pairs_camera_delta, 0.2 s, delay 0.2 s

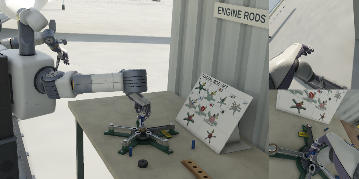R 37 137 1795, -3 95 30, 97 10 -21, 7, tips 15 36 125, 24 57 125, 6 58 126, -10 43 56, -22 42 51. L -457 -156 2284, -3 95 32, -43 28 -86, 96, tips 15 12 123, 21 -106 124, 4 -106 125, -13 -107 122, -28 -104 102. Base. Camera 796, 3 -95 -32

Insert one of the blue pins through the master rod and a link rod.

R: position x=-1 y=+15 z=+6 rotation rx=-1.1 ry=+0.0 rz=-0.1 grip=-7 thumb thumb_x=-1 thumb_y=+11 thumb_z=-3 index index_x=-1 index_y=-4 index_z=-1 middle middle_x=-1 middle_y=-7 middle_z=-3 ring ring_x=+0 ring_y=+0 ring_z=+0 little little_x=+1 little_y=-1 little_z=+1 | L: position x=+0 y=+0 z=+0
